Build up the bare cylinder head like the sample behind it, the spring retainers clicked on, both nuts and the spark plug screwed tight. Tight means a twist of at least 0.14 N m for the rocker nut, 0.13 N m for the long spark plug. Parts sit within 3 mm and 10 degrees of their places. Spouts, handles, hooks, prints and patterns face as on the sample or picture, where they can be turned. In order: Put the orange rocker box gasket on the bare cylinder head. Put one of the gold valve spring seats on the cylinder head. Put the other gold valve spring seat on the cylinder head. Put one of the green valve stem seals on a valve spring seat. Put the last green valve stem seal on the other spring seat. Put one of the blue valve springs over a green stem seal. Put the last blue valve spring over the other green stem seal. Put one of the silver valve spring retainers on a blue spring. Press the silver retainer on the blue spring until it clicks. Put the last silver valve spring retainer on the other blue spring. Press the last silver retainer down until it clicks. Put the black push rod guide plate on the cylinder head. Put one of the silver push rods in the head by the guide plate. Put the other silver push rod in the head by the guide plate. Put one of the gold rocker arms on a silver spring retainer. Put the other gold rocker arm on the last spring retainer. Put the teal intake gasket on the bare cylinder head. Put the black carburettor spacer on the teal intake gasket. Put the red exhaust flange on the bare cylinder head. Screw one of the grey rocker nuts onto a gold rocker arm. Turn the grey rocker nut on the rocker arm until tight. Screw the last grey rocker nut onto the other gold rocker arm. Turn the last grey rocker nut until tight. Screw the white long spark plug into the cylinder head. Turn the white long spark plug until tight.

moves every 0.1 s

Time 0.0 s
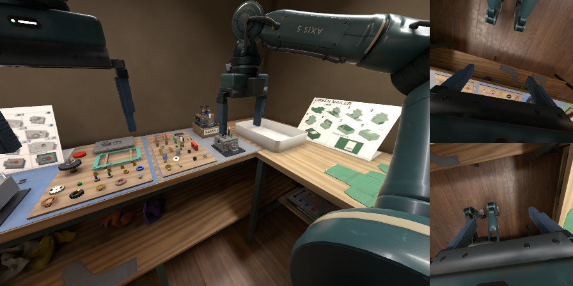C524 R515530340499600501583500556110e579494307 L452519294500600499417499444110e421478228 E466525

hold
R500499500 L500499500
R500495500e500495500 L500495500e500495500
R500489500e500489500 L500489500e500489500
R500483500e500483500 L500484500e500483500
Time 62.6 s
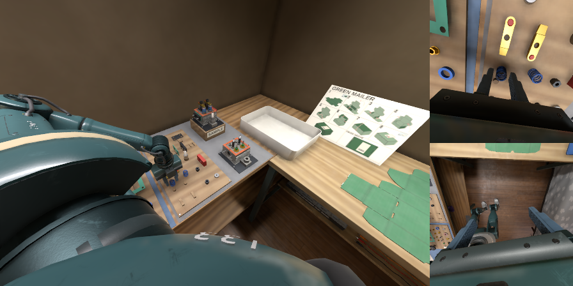C542 R610524247500600501579500438110e599488176 L450640339499600499580501559033e393541316 E538542

L500507500
L500504500
hold
L500500500
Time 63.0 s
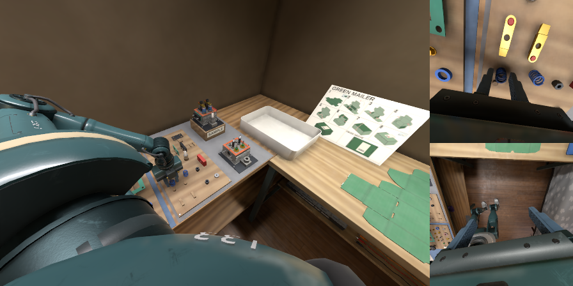C542 R610524247500600501579500438110e599488176 L450642339499600499580501559033e394541317 E538542

L500500500500500499486
hold
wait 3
L500500500500500500496
L500499500
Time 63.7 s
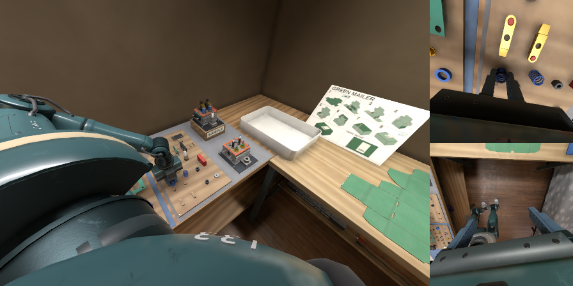C542 R610524247500600501579500438110e599488176 L450642339500600499580500559023e394541317 E538542

L500493500
L502486501
L512479507
L524475513500500501500
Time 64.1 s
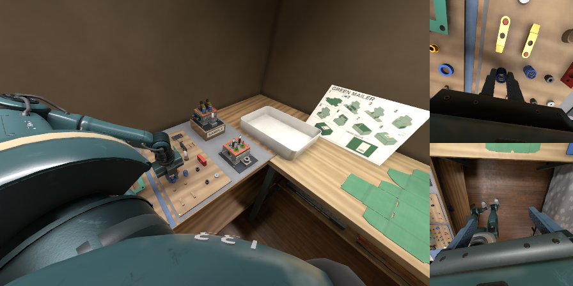C542 R610523247501600501579500438110e599488176 L453635341500600499580500560022e393540316 E538542

L537476520
L544480524
Re500500501 L548482526e533503533
L548481526
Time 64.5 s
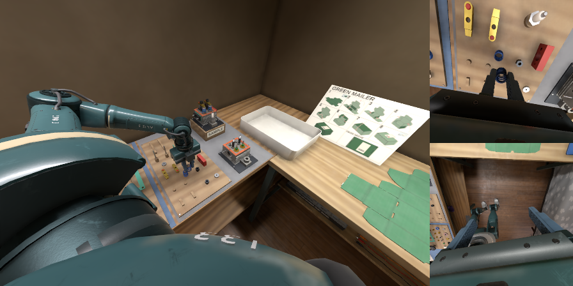C542 R610523247501600501579500438110e599488176 L471626351499600499580501559022e404543327 E538542

L547480527
L547482526
L547482526
L548481526
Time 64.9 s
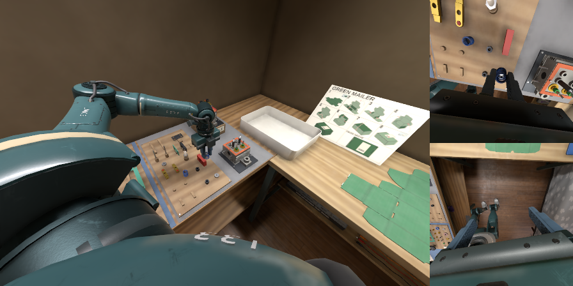C542 R610523247501600501579500438110e599488176 L491619362499600499580501559022e420542338 E538542

L547481526e545493519
L547481526
L547481527501500499500
L548482526
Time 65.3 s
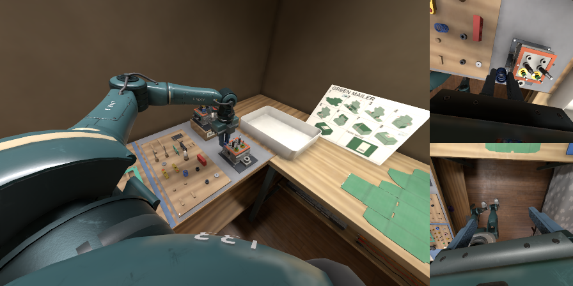C542 R610523247501600501579500438110e599488176 L508612371499600499580501559022e440540345 E538542

L548486526
L548491526
L544499525
L537506521
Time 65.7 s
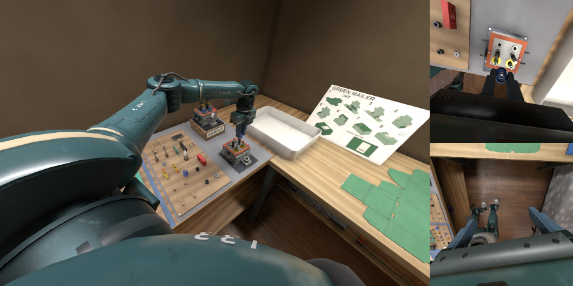C542 R610523247501600501579500438110e599488176 L528608382499600499580501559022e463541346 E538542

L523512514
L508514506
L500510502
L499504501
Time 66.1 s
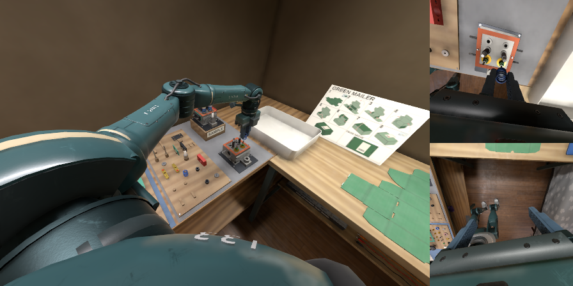C542 R610523247501600501579500438110e599488176 L534612385500600500580500559022e472544344 E538542

hold
hold
L500503500
L500505500
L500507500
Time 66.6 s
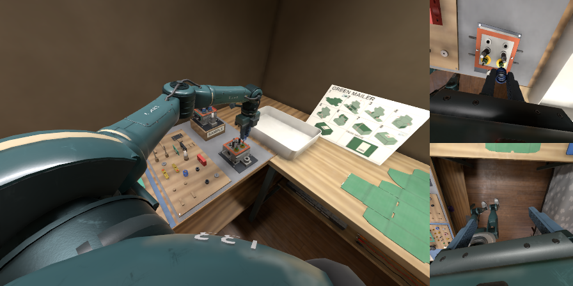C542 R610523247500600501579500438110e599488176 L534613385500600500580500559022e472544344 E538542

L500508500
L500508500
L500508500
L500510500
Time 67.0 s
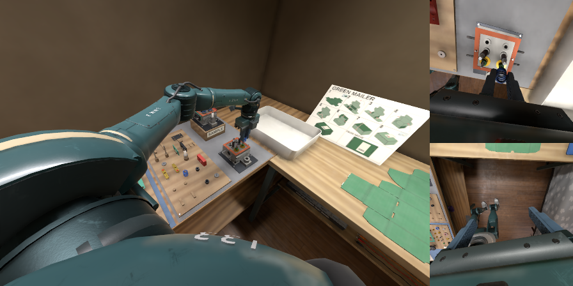C542 R610523247500600501579500438110e599488176 L534617385500600500580500559022e473546344 E538542

L500512500
L500513500
L500514500
L500513500
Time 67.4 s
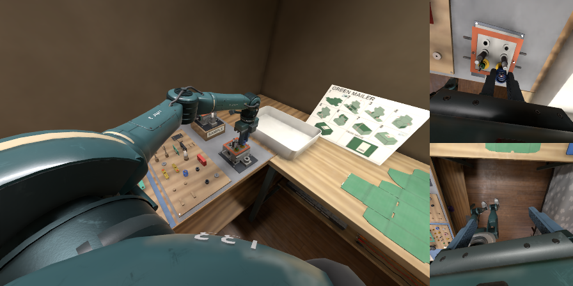C542 R610523247500600501579500438110e599488176 L534622385500600500580500559022e474549344 E538542

L500511500
L500507500
L500505500
L500503500
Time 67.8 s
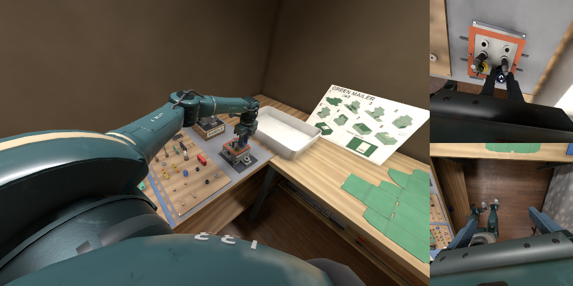C542 R610523247500600501579500438110e599488176 L534625385500600500580500559022e475551343 E538542

hold
hold
L500501500499501500510
L500501500499501500507
L500501500500500500500
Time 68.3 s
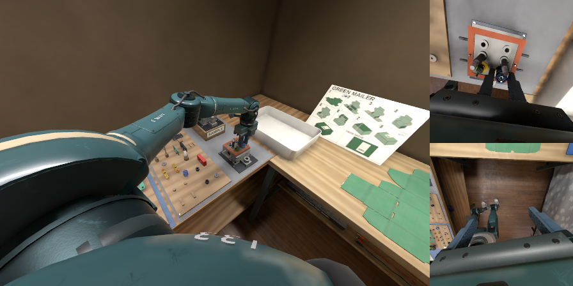C542 R610523247500600501579500438110e599488176 L534626385500600499581501559028e475551343 E538542

hold
hold
hold
L500496500
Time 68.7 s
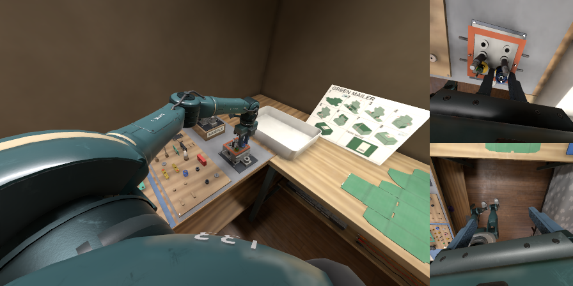C542 R610523247500600501579500438110e599488176 L534626385500600500581500559029e475551343 E538542

L500490500
L500478500
L500464500
L491461496500500500504
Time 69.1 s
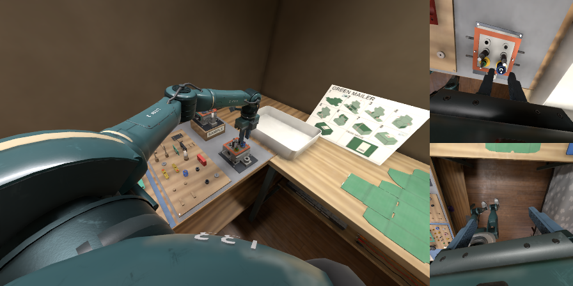C542 R610523247500600501579500438110e599488176 L534617385500600500581500559029e473546344 E538542

L473473488
L458488481
L451500477
L450509477e444495498
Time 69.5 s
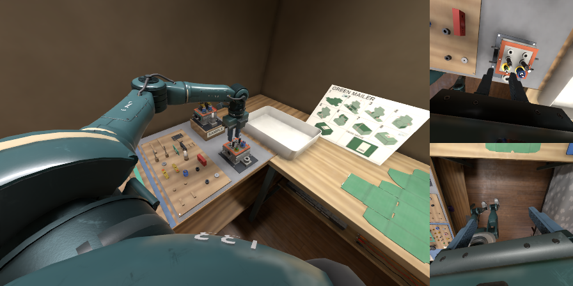C542 R610523247500600501579500438110e599488176 L517611377500600500581500559033e453541346 E538542

L450516477
L451520477
L451522477
L451522477
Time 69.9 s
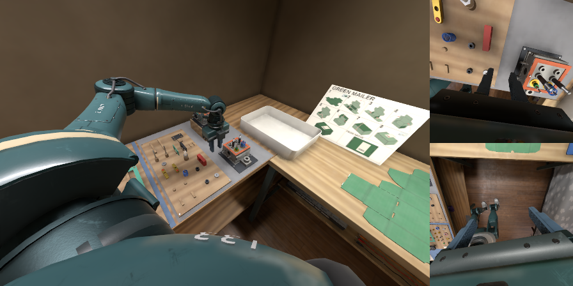C542 R610523247500600501579500438110e599488176 L499617369500600500581500559033e431542343 E538542

L453521478
L453522478
L452522478
L453521478
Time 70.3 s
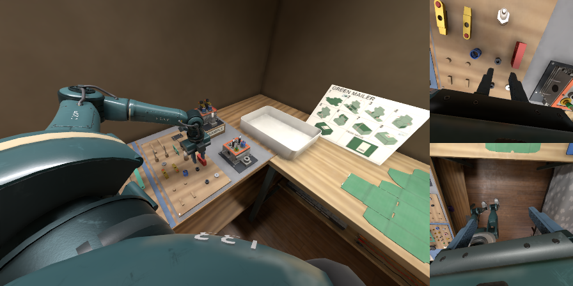C542 R610523247500600501579500438110e599488176 L476627359500600500581500559033e414543334 E538542

L456519480
L465516484
L476511489
L487506494
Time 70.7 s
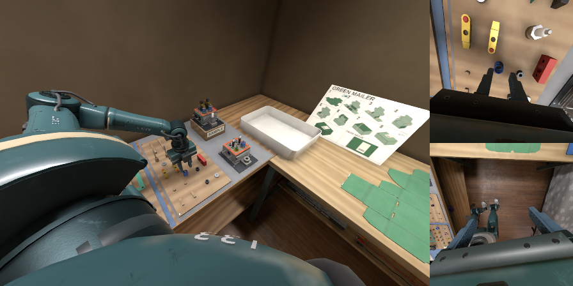C542 R610523247500600501579500438110e599488176 L463633353500600500581500559033e403543326 E538542

L494502497
hold
hold
hold
L501503501
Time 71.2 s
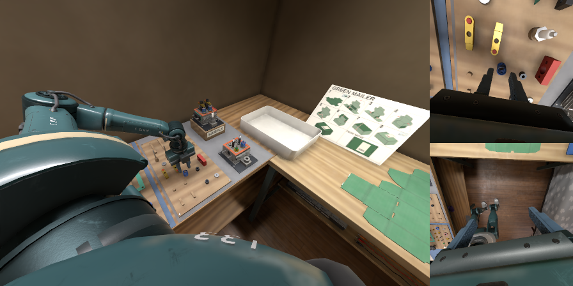C542 R610523247500600501579500438110e599488176 L462633352500600499581500559033e402543325 E538542

L501506500
L501509499500500501500
L501511499
L500512500
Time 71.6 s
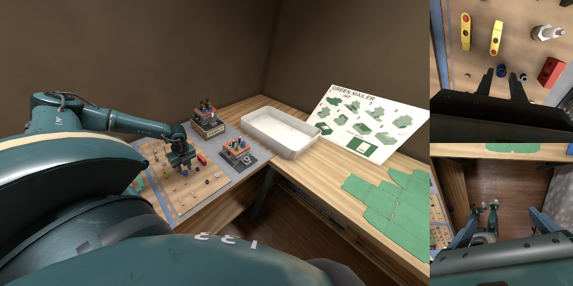C542 R610523247500600501579500438110e599487176 L463637352499600499581501559033e403544326 E538542

L500512500
L500510500
L500508500
hold
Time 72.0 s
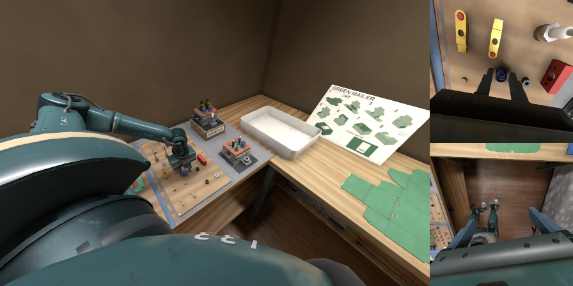C542 R610523247500600501579500438110e599487176 L463641352499600499581501559033e405545328 E538542

hold
hold
L500500500500500500486
hold
hold
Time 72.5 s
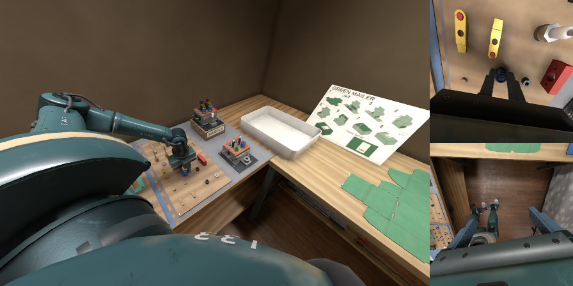C542 R610523247500600501579500438110e599488176 L463641352499600499581501559023e405545328 E538542

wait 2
L500500500500500500496
L500497500
L501491500
L508483503
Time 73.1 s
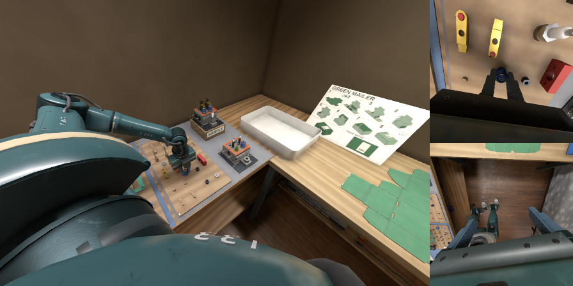C542 R610523247500600501579500438110e599487176 L463640352499600499581501559022e404545327 E538542

L518476508
L530474513e516495514
L540475517
L545477520
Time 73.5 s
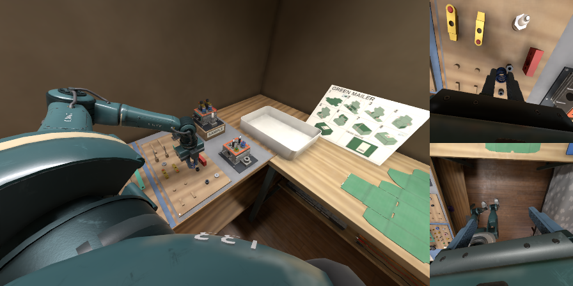C542 R610523247501600501579500438110e599488176 L474630357499600500581501559022e411543332 E538542

L547478520
L547478520
L547478520
L546478520e541495516
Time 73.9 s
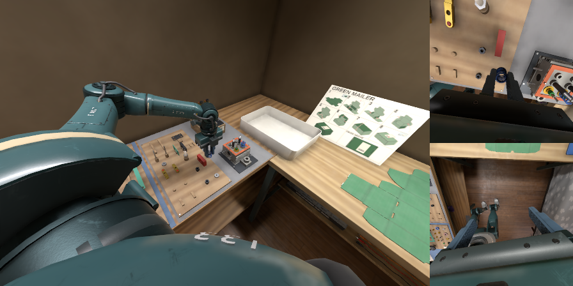C542 R610524247501600501579500438110e599488176 L494621365499600499581502559022e427543341 E538542

L545478520e543494514
L546478519e543492511
L546478519
L544483519
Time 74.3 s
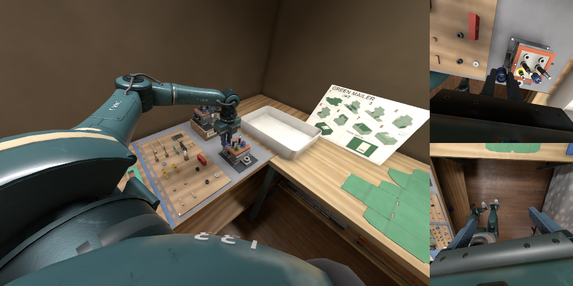C542 R610523247500600501579500438110e599487176 L513611374499600499581502559022e445540346 E538542

L540491517
L529501512
L515509507
L503511503
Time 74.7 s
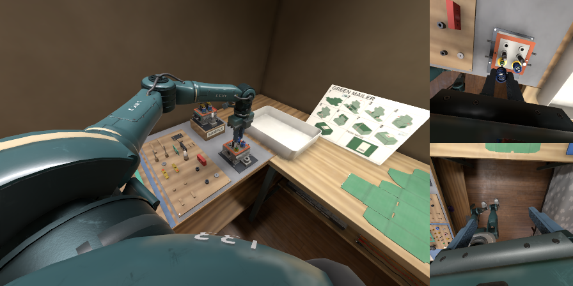C542 R610523247500600501579500438110e599487176 L525611379498600499581502559022e459541346 E538542

hold
L499502500
hold
hold
L500502500
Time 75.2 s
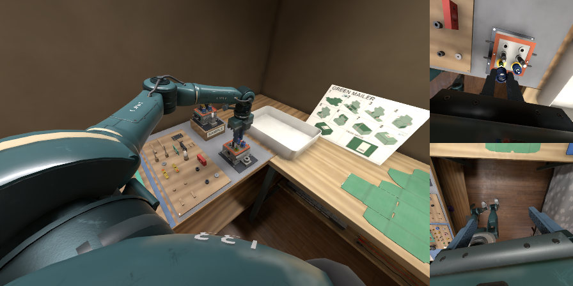C542 R610523247500600501579500438110e599488176 L525613379499600500581501559022e459542346 E538542

L500504499
L500507499500500499500
L500508500
L500508500
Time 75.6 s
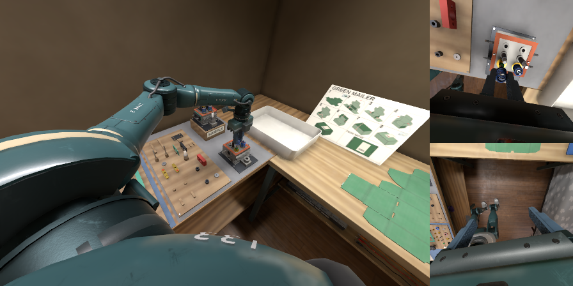C542 R610523247500600501579500438110e599488176 L525615379500600500581500559022e459543346 E538542

L500508500
L500509500
L500511500
L500514500
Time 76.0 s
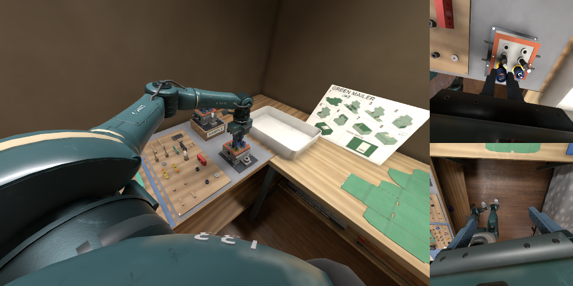C542 R610523247500600501579500438110e599488176 L525618379500600500581501559022e460545346 E538542

L500515500
L500513500
L500510500
L500507500
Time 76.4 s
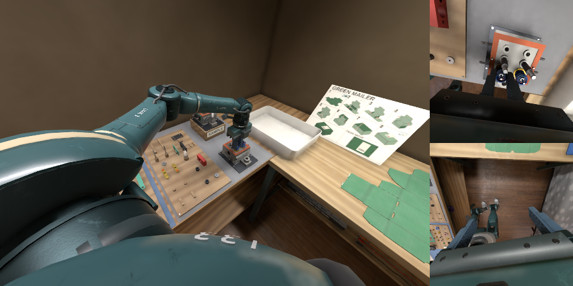C542 R610523247500600501579500438110e599488176 L525624379500600500581500559022e461547346 E538542

L500505500
hold
L500502500
hold
hold
L499502501
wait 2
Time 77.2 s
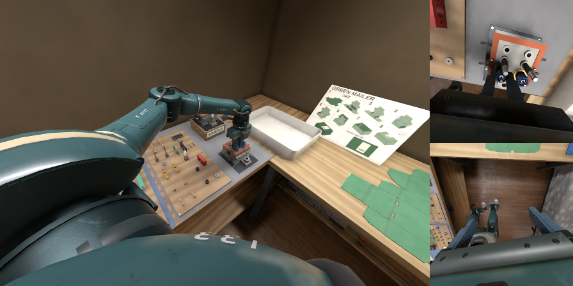C542 R610523247500600501579500438110e599488176 L525625379500600500581500559022e461548346 E538542

L498502500
L499502499
L500502498
L501502498
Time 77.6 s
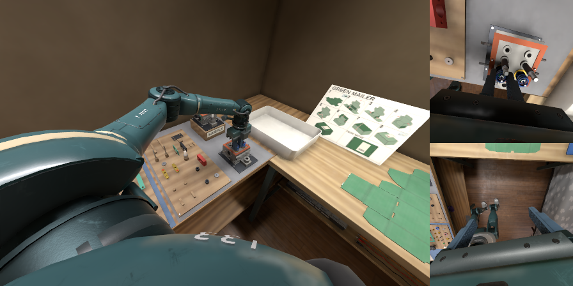C542 R610523247500600501579500438110e599488176 L525625379500600500581500559022e461548346 E538542

L502502499
L502502500
L502502501
L501502502
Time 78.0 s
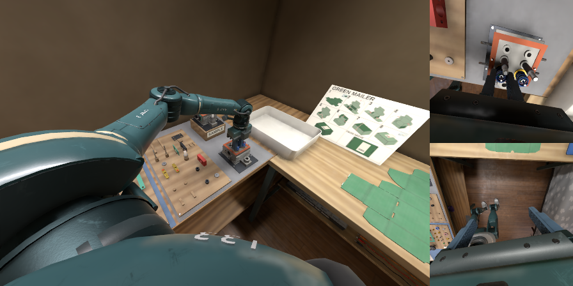C542 R610523247501600501579500438110e599488176 L525625379499600500581501559022e462548346 E538542

L500502502
L499502502
hold
L499502501
L500502500
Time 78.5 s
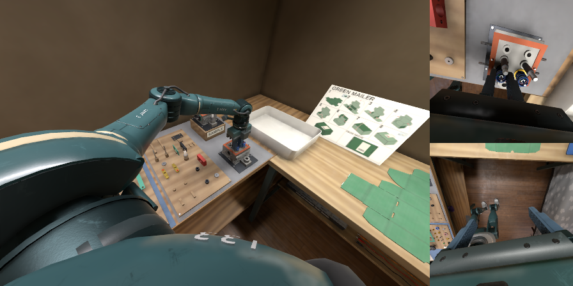C542 R610523247500600501579500438110e599488176 L525625379500600499581501559022e461548346 E538542

hold
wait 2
L500502500500499500510
L500502500500499500507
L500502500500500500500
